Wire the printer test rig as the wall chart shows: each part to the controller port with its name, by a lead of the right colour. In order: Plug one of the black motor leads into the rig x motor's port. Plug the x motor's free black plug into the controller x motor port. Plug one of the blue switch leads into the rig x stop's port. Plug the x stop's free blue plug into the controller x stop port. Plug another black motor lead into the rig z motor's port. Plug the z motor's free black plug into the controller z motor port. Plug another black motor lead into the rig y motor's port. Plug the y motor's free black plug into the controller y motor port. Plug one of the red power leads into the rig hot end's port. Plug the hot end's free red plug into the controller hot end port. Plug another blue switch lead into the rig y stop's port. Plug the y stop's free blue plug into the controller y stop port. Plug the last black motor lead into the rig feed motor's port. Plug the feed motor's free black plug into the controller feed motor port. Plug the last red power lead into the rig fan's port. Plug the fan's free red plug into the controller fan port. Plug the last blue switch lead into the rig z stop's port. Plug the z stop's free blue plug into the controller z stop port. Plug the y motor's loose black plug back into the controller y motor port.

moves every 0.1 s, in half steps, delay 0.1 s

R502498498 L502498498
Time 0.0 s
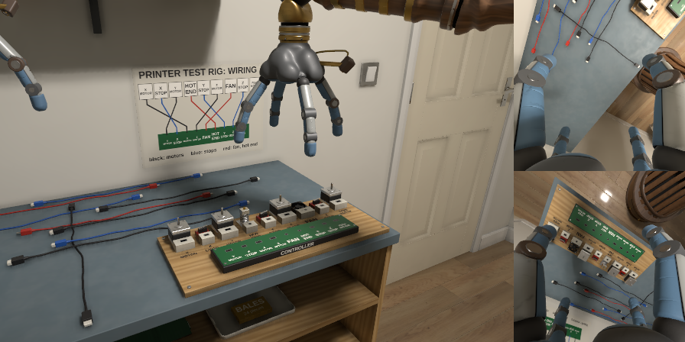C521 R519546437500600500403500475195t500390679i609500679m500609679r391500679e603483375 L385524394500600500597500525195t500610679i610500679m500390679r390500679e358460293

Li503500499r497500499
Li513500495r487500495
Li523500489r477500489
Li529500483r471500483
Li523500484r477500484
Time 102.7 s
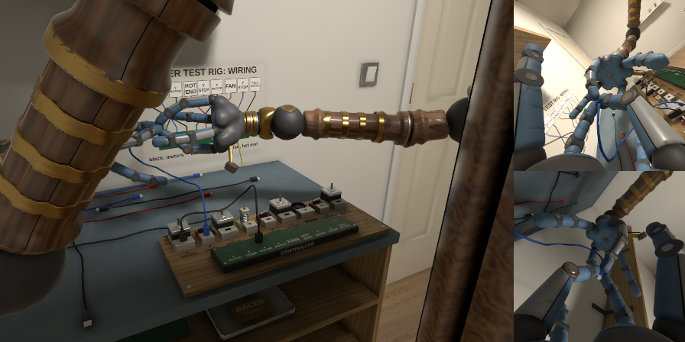C521 R450547451401501486499400500004t500488678i615500677m500512679r376500674e624543450 L444548449588489546546500411005t500512677i628500671m500488678r373500671e438549328

Rt500499500m500499500r499500500 Li500500499r507500504
Rm500501500
Rt500499500m500502500 Lr506500503
Rt500499499m500502499
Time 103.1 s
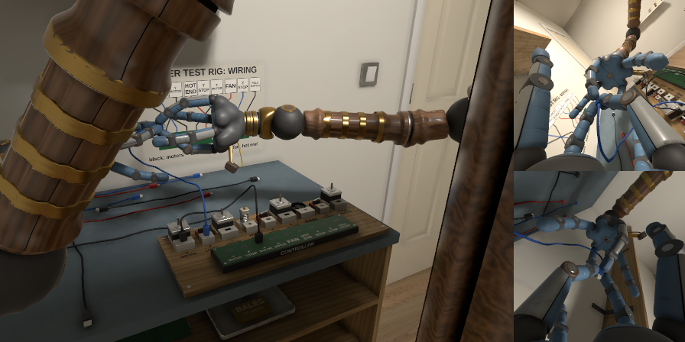C521 R450547451401501486499400500008t500486679i615500677m500514680r375500674e624543450 L444548449588489546546500411005t500512677i622500676m500488678r380500675e438549328

Rt500497499i504500498m500503499r497500498
Rt500492500i517500491m500508499r491500494
Rt500494501i521500489m500506500r485500490
Rt500496501i517500490r487500491
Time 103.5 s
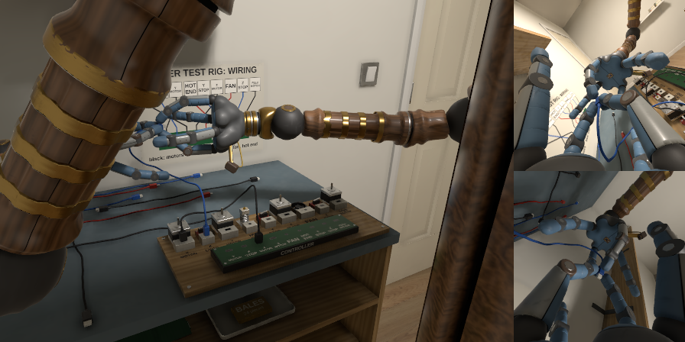C521 R450547451401501486499400500019t500481678i625500672m500519678r375500674e624543450 L444548449588489545546500411005t500512677i622500675m500488678r384500677e438549328

Ri514500490r484500488
R508498500i510500492
R518498500
R542498503i504500496r495500495e534504487
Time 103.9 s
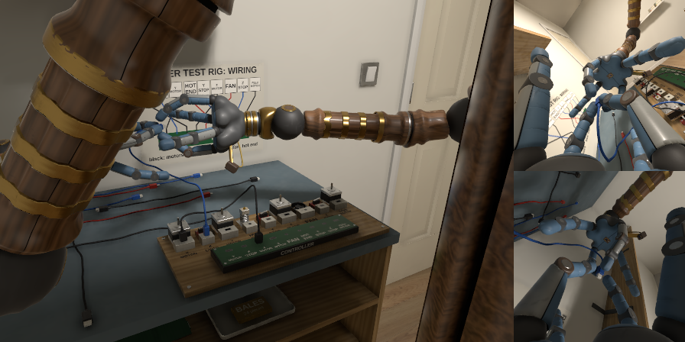C521 R451547452401501486499400500023t500479679i643500660m500521679r359500662e625543450 L444548449588489545546500411005t500512677i622500675m500488678r384500677e438549328

R572498507r496500496e560506475
R594496512e579502467 L506496498496500508500
R606496514e589500460 L506494496490500520500
R612496520e589502450 L508492494485500532500
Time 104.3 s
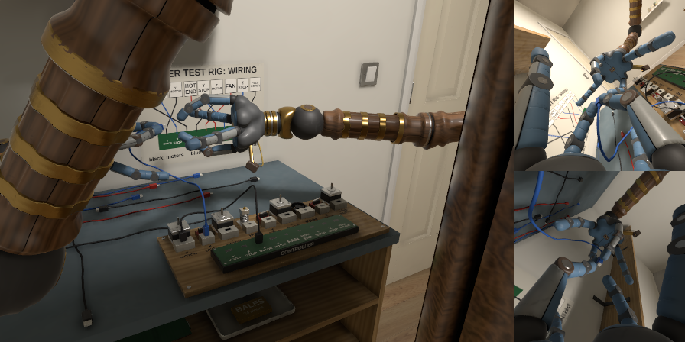C521 R464548453401501487499400500023t500479679i645500658m500521679r358500661e637543446 L445548449589491546546500411005t500512677i622500675m500488678r384500677e437549327

R615494530e587500446 L510492492475500550500
R619490540e581496445 L514490490467500565500
R623490550e575490447 L514488490463500573500
R623488556r495500496e567486453 L518488490463500575500
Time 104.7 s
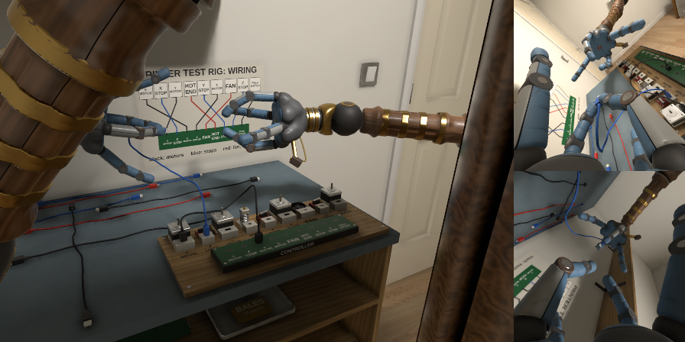C521 R490546460401501487499400500023t500479679i646500657m500521679r358500661e658542434 L446548447584531543546500411005t500512677i622500675m501488678r384500677e427541321

R621488560e559484459 L526492486465500573500
R615490558e551484465 L538496479467502565500
R591492544r499500499e534486475 L561502459475502552500
R562492527e520490486 L583508440481500538500
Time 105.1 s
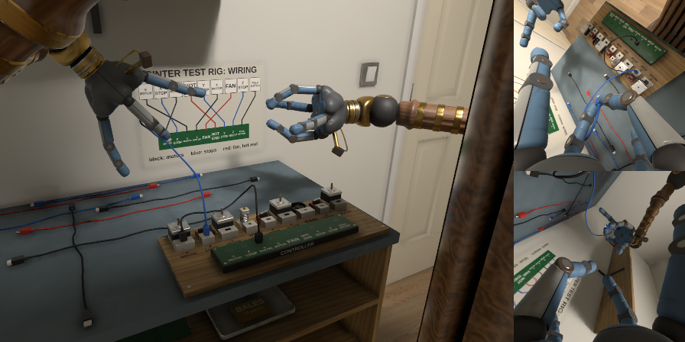C521 R518544474401501487499400500023t500479679i646500657m500521679r354500657e674537423 L453549443549583525545500411005t500512677i622500675m501488678r384500677e406516325

R530494511e508496496 L595512426483500530500
R508498502e498500502 L601516420486502526500
Re496502504 L603518422486502522500
L603518422486502522500
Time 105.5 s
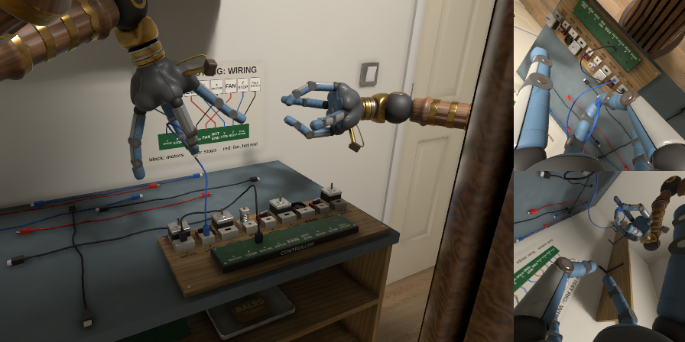C521 R524543476401501486499400500023t500479679i646500657m500521679r354500658e676537422 L473553426528595515546501411005t500512677i622500675m501488678r384500677e405513329

L603518422486502524500
L599522426486500522500e506484596
L581540439488500518500e504478590
L557560455492502512500e515502558
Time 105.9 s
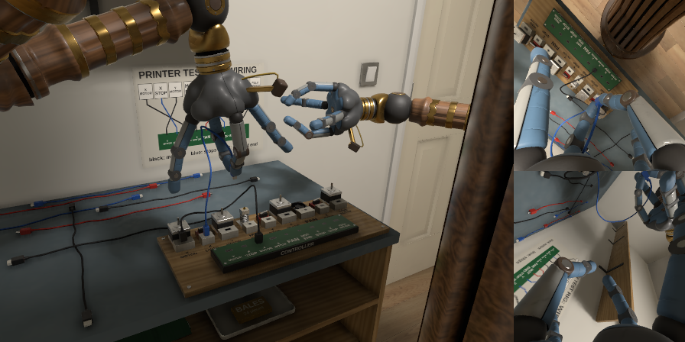C521 R524544477401500486500400500023t500479679i646500657m500521679r354500658e676537422 L495558410511599505546500411005t500512677i622500675m501488678r384500677e406511347

L530584475496502506500e518526510
L510598490e512532476
L498598500502500498500e509526466
L492584510
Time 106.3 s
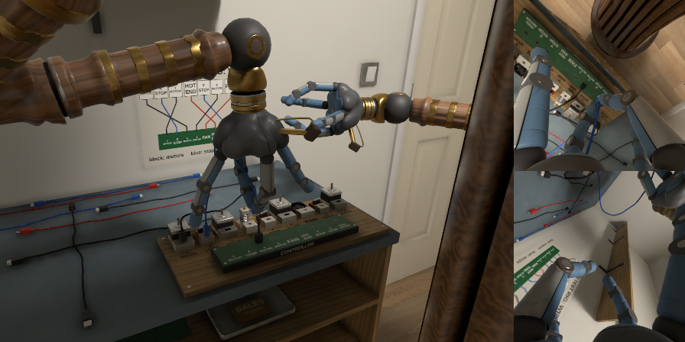C521 R524544477401500486500400500023t500479679i646500657m500521679r354500658e676537422 L500578406506600503545500411005t500512677i622500675m501488678r384500677e409517346

L483554528
L477528540
L479512536
L488504526
